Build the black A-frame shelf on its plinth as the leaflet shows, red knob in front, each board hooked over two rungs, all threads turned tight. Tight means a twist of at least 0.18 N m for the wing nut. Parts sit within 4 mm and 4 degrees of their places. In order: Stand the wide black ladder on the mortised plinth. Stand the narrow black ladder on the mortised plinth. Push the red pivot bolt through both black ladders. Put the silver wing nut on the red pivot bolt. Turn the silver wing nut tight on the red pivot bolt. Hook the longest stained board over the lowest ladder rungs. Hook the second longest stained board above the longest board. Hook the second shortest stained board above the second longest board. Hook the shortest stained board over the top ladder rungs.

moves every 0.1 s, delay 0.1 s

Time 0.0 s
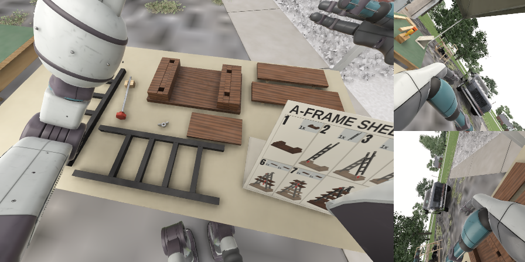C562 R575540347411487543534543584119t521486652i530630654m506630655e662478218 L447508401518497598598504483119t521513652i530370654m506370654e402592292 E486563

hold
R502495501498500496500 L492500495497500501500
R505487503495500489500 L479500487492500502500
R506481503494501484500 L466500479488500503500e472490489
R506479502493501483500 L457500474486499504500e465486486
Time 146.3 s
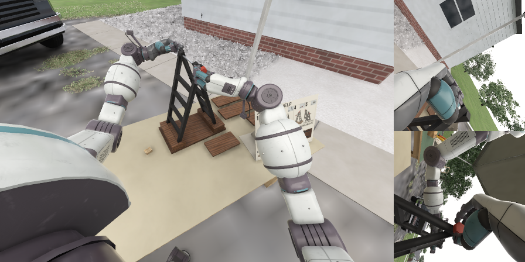C550 R506573384455502589416464459026t522533652i534579654m509582654e583630254 L477568437586491449449496414000t530446600i526440654m508446593e407613335 E534550

L486502492
L490505494i499499500
L494506496
L496507497
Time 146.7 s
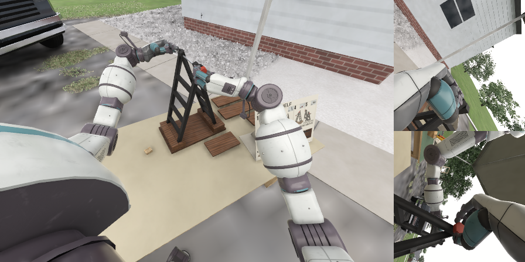C550 R506573384455502589416464458026t522533652i534579654m509582654e583630254 L473570435586491449449496414000t530446600i526440654m508446593e405614332 E534550

L498507498
L499509499
L500508500
L501504500
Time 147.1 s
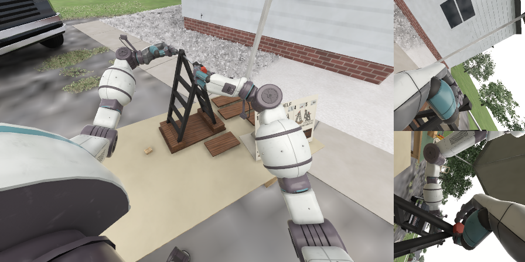C550 R506573384455502589416464459027t522533652i535579654m509582654e583630254 L472573434585490449448497414000t530446600i526440654m508446593e404615331 E534550

L501503500
hold
hold
Li499497501
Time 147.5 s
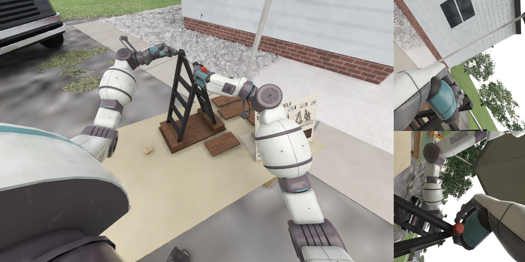C550 R506573384455502589416464459027t522533652i534579654m509582654e583630254 L472573434585490449448497414000t530446600i526441653m508446593e405615331 E534550

hold
L500501499i499498501
L498499496500499500500
L496498494500498500500
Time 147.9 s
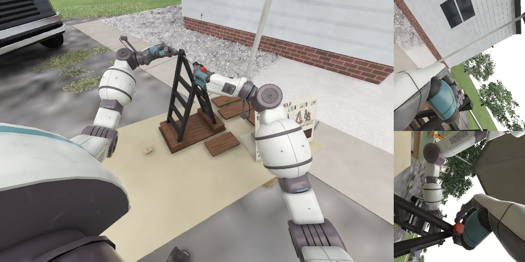C550 R506573384455502589416464459027t522533652i534579654m509582654e583630253 L472573434586490449449497414000t530445600i526439654m508446593e404616331 E534550

L493494496i500501500
L492490501
L497491510
L505494517
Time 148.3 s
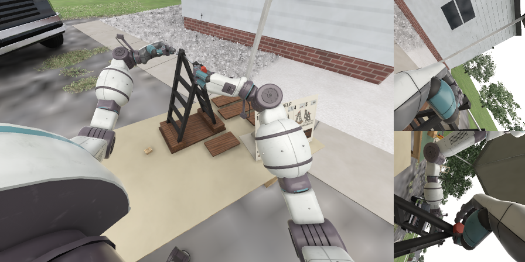C550 R506573384455502589416464459026t522533652i534579654m509582654e584630254 L469570435586490450450497413000t530445600i526440654m508446593e403614332 E534550

L511495516
L513496509
L511497497
L509498489
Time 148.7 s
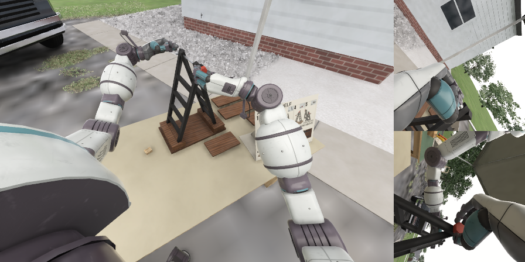C550 R506573384455502589416464459026t521533652i534579654m509582654e583630253 L474569439586490450450497414000t530445600i526440654m508446593e407612335 E534550

L508499490
L508500495e498503496
L508501500
L507502502
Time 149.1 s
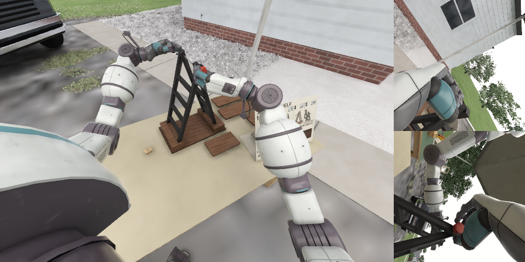C550 R506573384455502589416464459026t521533652i534579654m509582654e584630254 L477569437586490450450497414000t530445600i526440654m508446593e406614334 E534550

L506503503
L506504502
L505505502
L504507501
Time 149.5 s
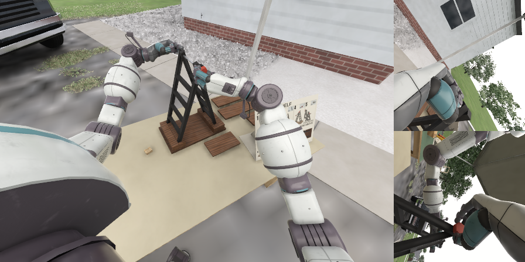C550 R506573384455502589416464459027t521533652i534579654m509582654e583630254 L480571438586490450450497414000t530446600i526440654m508446593e408614334 E534550

L503507501
L502507500
L501507500
L501508500
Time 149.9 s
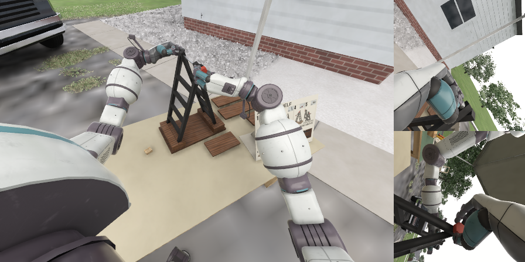C550 R506573384455502589416464459026t521533652i534579654m509582654e583630254 L480574438586490450450497414000t530446600i526440654m508446593e409615334 E534550

L500507499
L498506499
L495503504
L493499509
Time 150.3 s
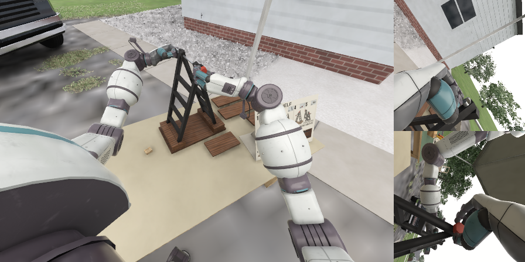C550 R506573384455502589416464459026t521533652i534579654m509582654e583630254 L480576439586490450450496414000t530446600i526440654m508446593e410615334 E534550

L492498514i500501500
L492499515
L494499510
L498498503501499500500
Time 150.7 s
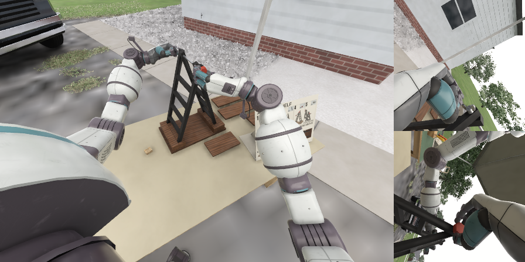C550 R506573384455502589416464459026t521533652i534579654m509582654e583630253 L477576445586490450450497414000t530445600i526440654m508446593e411610338 E534550

L500499499
hold
Li500501500
hold
R500498499498500503500 Li500501500
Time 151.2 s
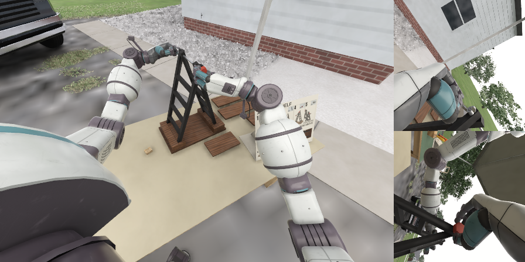C550 R506573384455502589416464459026t521533652i534579654m509582654e583630254 L477576445587490451450497413000t530445600i526440654m508446593e411611338 E534550

R500498499495500509500
R500498499493501513500e488510493
R501498499492501515500
R501498499492500515500
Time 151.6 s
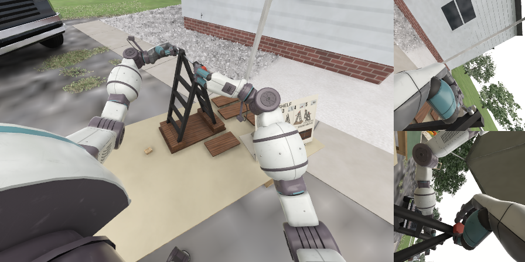C550 R506573384455503589424447463027t521533652i534579654m509582654e579634251 L477576445587490451450497413000t530445600i526441654m508446593e411611338 E534550

R500499499492500515500
R500499499494501511500
hold
R500498499500500501500
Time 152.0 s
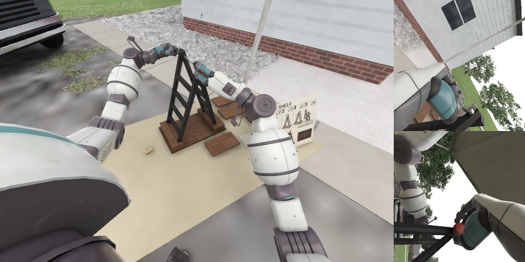C550 R506573384455504589433433469027t521533652i534579654m509582654e573638249 L477576445587490451450497413000t530445600i526441654m508446593e411611338 E534550

hold
hold
L503492494
L506485489
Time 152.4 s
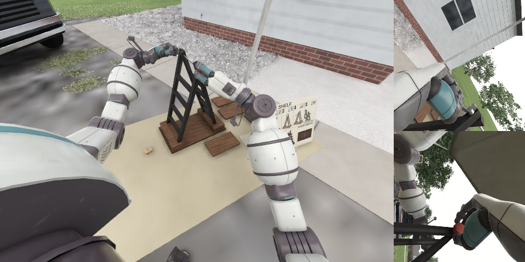C550 R506573384454503589433433468027t521533652i534579654m509582654e573638249 L477575444587490451450497413000t530445600i526441654m508446593e411611338 E534550

L507487487
L506493487499500500500
L504495489
L501493492
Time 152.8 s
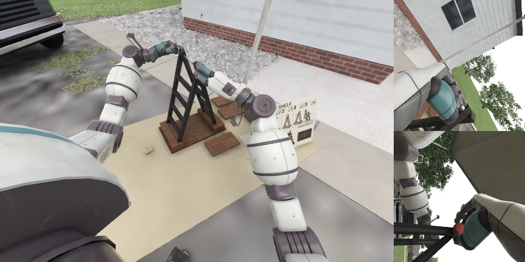C550 R506573384454503589433433468027t521533652i534579654m509582654e573638249 L480571439587490451451496413000t530445600i526441654m508446593e409614335 E534550

L496492493
L490493492
L484496490
L482500490
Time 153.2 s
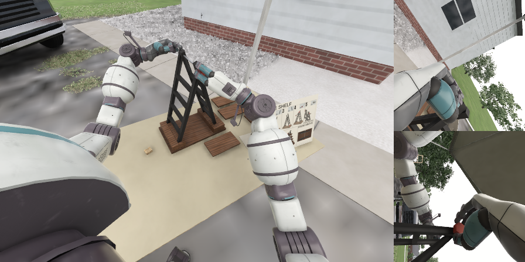C550 R506573384454503589433433468027t521533652i534579654m509582654e573638249 L476569436587490451451496413000t530445600i525438654m508446593e405614333 E534550

L486504492
R501499499 L492505495
L497507497
L499507499i501503499
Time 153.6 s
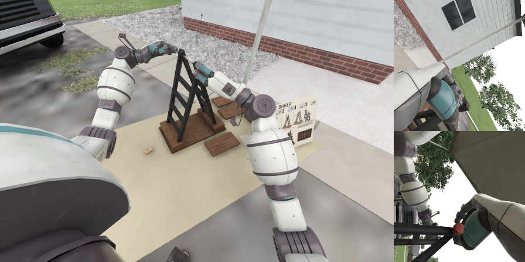C550 R506573384454503589433433468027t521533652i534579654m509582654e573638249 L472571434587490451451496413000t530445600i526439654m508446593e403616330 E534550

L499506499i501504499
L499505499
L500504499i500502499
hold
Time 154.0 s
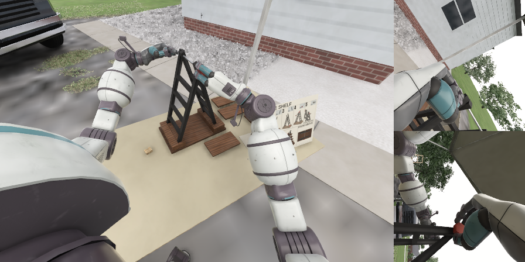C550 R506573384454503589433433468027t521533652i534579654m509582654e573638249 L472573434587490451451497413000t530446600i526441653m508446593e404617329 E534550

hold
L500501500i499501500
Li499500500
hold
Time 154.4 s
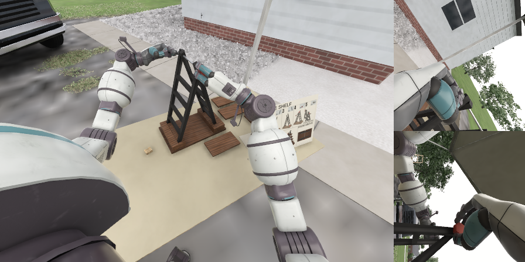C550 R506573384454503589433433468027t521533652i534579654m509582654e573638249 L471573434587490451451497413000t530446600i526441653m508446593e404617330 E534550

hold
L498499503
L495498507
L496499510
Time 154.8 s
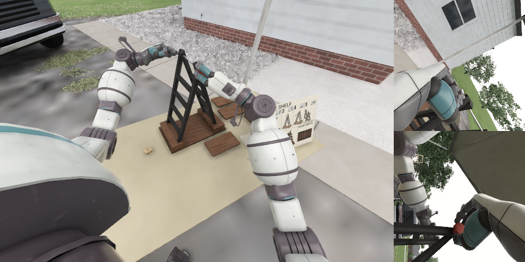C550 R506573384454503589433433468027t521533652i534579654m509582654e573638249 L470573435587490451450496413000t530446600i526440654m508446593e404615331 E534550

L502503511501500501500i500501500
L514512512i499500500
L522517511i500501500
L521512502i500501500
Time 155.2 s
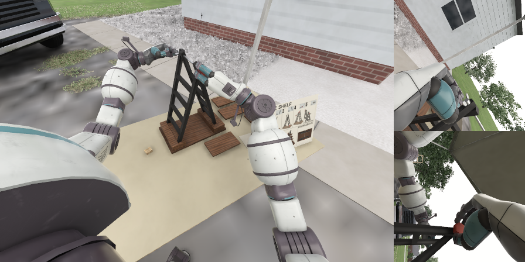C550 R506573384454503589433433468027t521533652i534579654m509582654e573638249 L475578440586491451450497413000t530446600i526440654m508446593e409614335 E534550

L513502494i500501500
L508496492
L506495494
L506491498
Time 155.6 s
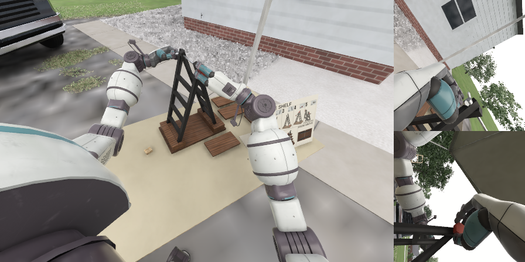C550 R506573384454503589433433468027t521533652i534579654m509582654e573638249 L480577438587491451450497413000t530445600i526441653m508446593e410616333 E534550

L505487501e498495504
L501483500e496494504
L497484497e494495502
L492485495
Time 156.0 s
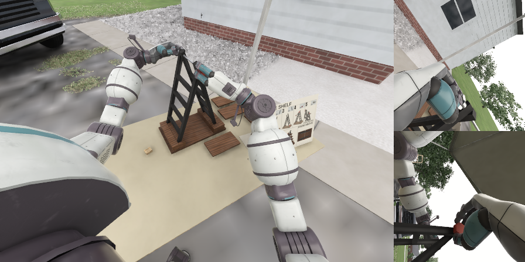C550 R506573384454503589433433468027t520533652i534579654m509582654e573638249 L480572438587491451450497413000t530445600i526440654m508446593e408614334 E534550

L489488493
L487494492
L486497492
L488500493
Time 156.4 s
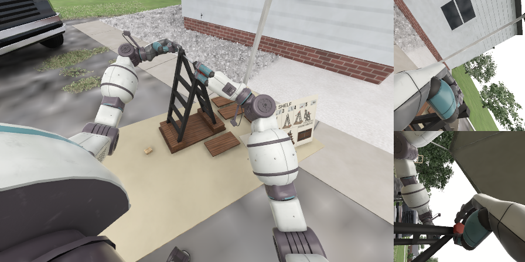C550 R506573384454503589433433468027t520533652i534579654m509582654e573638249 L475569436587491451451497413000t530445600i525437655m508446593e405614332 E534550

L490502494
L492504495i501505499
L494506497
L496508498i501508498
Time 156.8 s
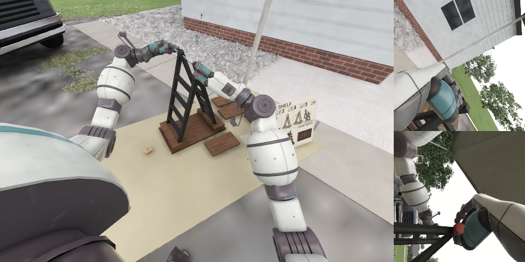C550 R506573384454503589433433468027t520533652i534579654m509582654e573638249 L472570434587491451451497413000t530445600i525434655m508446593e403615331 E534550

L497509498i501510497
L498510499i501510497
L498510499
L499510500i501512496
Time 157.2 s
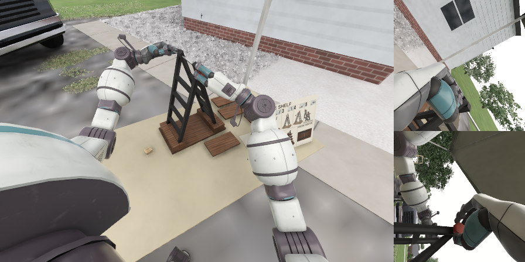C550 R506573384454503589433433468027t521533652i535579654m509582654e573638250 L472571434587491451451498413000t530445600i526435655m508446593e403616330 E534550

L499510500i501513495
Li502514495
hold
Li502512496
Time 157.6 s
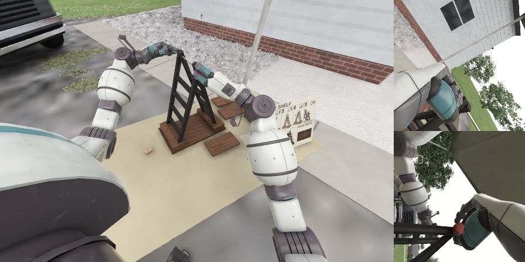C550 R506573384454503589433433468027t521533652i535579654m509582654e572638250 L472571434587491451451498413000t530445600i526436655m508446593e403616331 E534550

Li501514495
L498508499i501515494
L498501498499499500500i502517494
L498494496500498500500
L499490497
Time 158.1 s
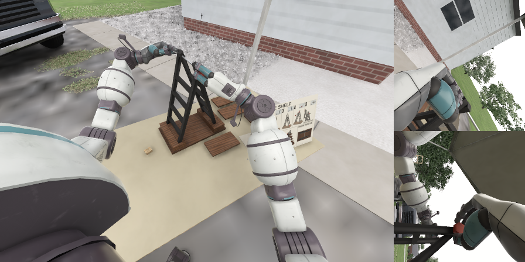C550 R506573383454503589433433468027t521533652i535579654m509582654e573638249 L472570434587490452452497412000t530445600i525437655m508446593e402616329 E534550

L501489498i503515494
L503493500i500503499
L503497501i499497501
Li499496502
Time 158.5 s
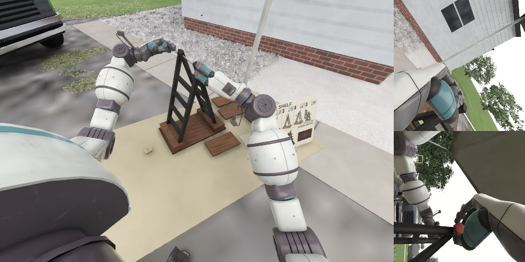C550 R506573384454503589433433468027t521533652i534579654m509582654e573638249 L472567433588491453452498412000t530446600i527444652m508446593e402615330 E534550

Li500498501
hold
Li499500500
hold
Li500499500
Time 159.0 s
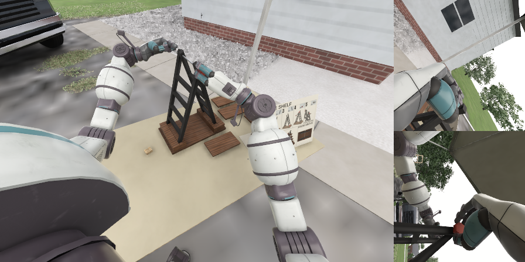C550 R506573384454503589433433468027t521533652i534579654m509582654e573638249 L472567433588491453452498412000t530446600i526440654m508446593e402615330 E534550

L500500498i500501500
hold
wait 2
L500502500
L499504500
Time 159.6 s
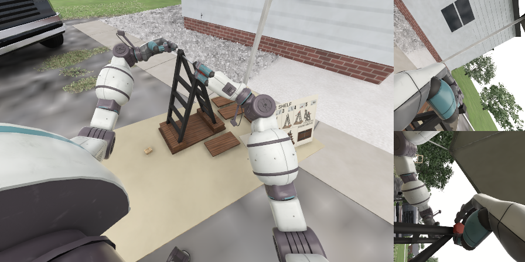C550 R506573384454503589433433468027t521533652i534579654m509582654e573638249 L472567433588491453452498412000t530445600i526441653m508446593e402616330 E534550

L498505499
L497504497
L497504497
L497505497
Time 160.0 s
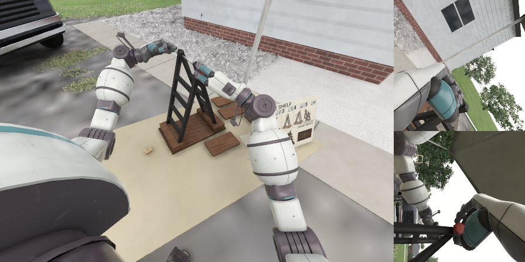C550 R506573384454503589433433468027t521533652i534579654m509582654e573638249 L471569433588491453452498412000t530445600i526441653m508446593e402616329 E534550

L498505498499500500500
L498505498
L499505499
hold
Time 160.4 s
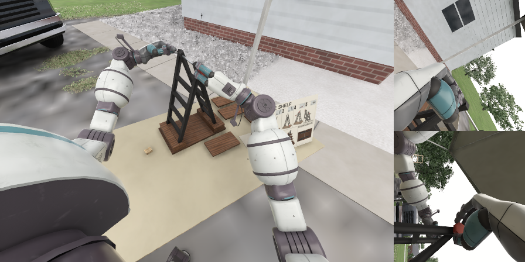C550 R506573384454503589433433468027t521533652i534579654m509582654e573638250 L470570432588490453452497412000t530445600i526440654m508446593e402617328 E534550

L500504500500500501500i500502499
Li500502499
hold
L499506499i500499500
L498507499500500500500i500502500
